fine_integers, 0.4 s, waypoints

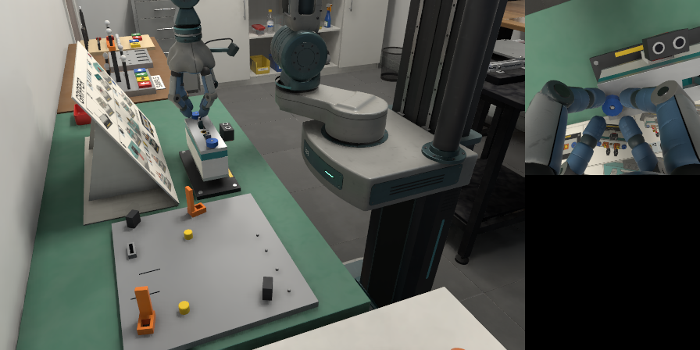R 399 -173 987, 0 0 -100, 88 48 0, 30, tips 0 -25 157, 24 0 157, 0 24 157, -24 0 157. Base. Camera 576 738 1359, -30 -79 -53, -93 36 -1
39879,-17321,98726,-16074,-26971,-41,3003,0,-2459,15731,2447,0,15735,0,2444,15729,-2430,0,15728,0,0,0

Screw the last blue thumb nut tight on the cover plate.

39889,-17325,97713,-6778,-30633,-38,2057,0,-2022,15748,2043,0,15747,0,2035,15739,-2028,0,15740,0,-2,1
